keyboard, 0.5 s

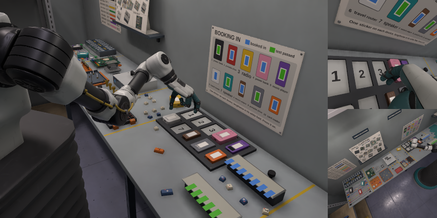R 87 541 973, 0 100 0, 98 0 -19, 87, tips 15 -4 124, 24 97 125, 6 98 125, -10 40 66, -21 39 60. Base. Camera 634, 0 49 87, 100 -1 0

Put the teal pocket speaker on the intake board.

> w1 B 50 47 1.4
